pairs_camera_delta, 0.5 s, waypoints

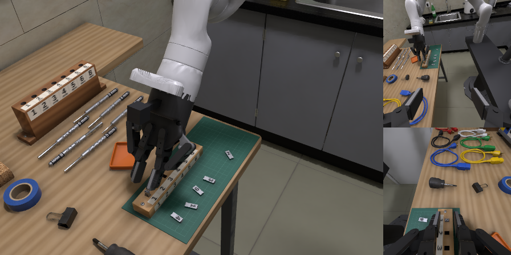R -75 76 600, -32 94 8, -85 -33 42, 26. L -58 181 218, 36 -5 93, 86 41 -31, 85. Camera 532, -5 -74 -67

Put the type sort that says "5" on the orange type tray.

R: position x=+0 y=+3 z=+3 rotation rx=+0.0 ry=+0.0 rz=+0.2 | L: position x=+0 y=+0 z=+0
